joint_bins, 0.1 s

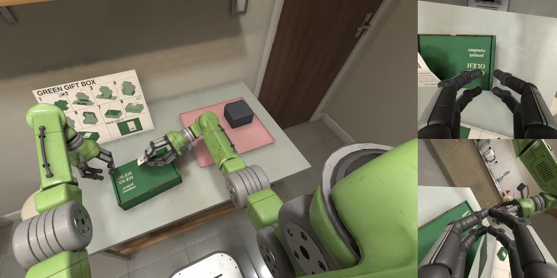R joints 2 3 55 27 122 -125 -25, 511 30 185, -16 97 -18, 44 24 86, 0, tips 18 -4 146, 18 9 146, -18 6 146, -18 -7 146. L joints 4 12 70 20 70 -149 -23, 548 192 152, -18 -16 -97, -14 98 -14, 20, tips 19 18 147, 18 -18 146, -18 -18 146, -18 18 147. Torso joints 736. Base. Head -23 53. Camera 102 -29 775, 56 -24 -80, -39 -92 0

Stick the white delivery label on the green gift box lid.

128 128 128 128 129 127 128 0 128 128 128 128 128 128 128 128 128 128 128 128 128 128 128 128 128 128 128 40 128 128 128 128 128 128 128 128 128 128 128 128 128 128 128 128 128 128
